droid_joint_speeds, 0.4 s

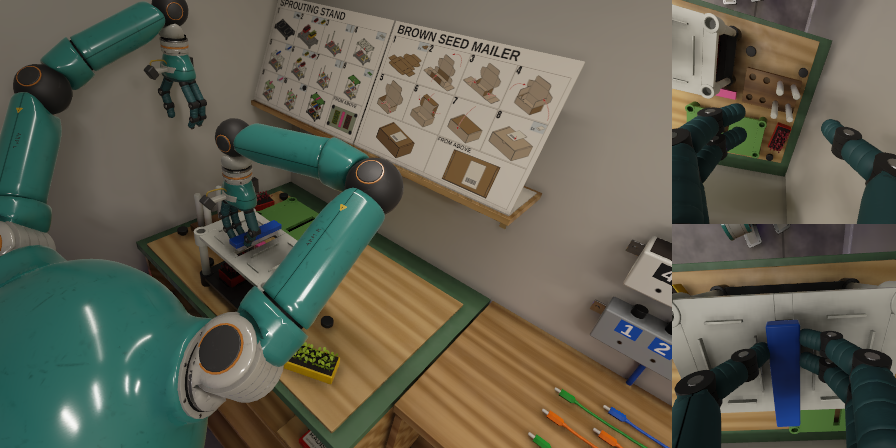R joints 146 52 -85 109 121 -87 17, 396 -22 217, 1 0 -100, 35 94 0, 23, tips 0 -20 145, 12 20 146, -12 20 146. L joints 157 61 -98 59 121 -116 -66, 538 235 394, -1 2 -100, 15 99 2, 67, tips 0 42 145, 12 -41 146, -12 -41 146. Torso joints 373. Base. Camera -203 -466 768, 77 29 -57, 40 -91 8

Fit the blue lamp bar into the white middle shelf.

[-0.01, -0.01, -0.08, 0.08, -0.06, 0.11, 0.04, 0.94, 0.000, 0.000, 0.000, 0.000, 0.000, 0.000, 0.000, 0.000, 0.000, 0.01, 0.00, 0.00, 0.00, 0.00, -0.01, 0.00, 0.47, 0.000, 0.000, 0.000, 0.000, 0.000, 0.000, 0.000, 0.000, 0.000, -0.002, 0.000, 0.000, 0.000]
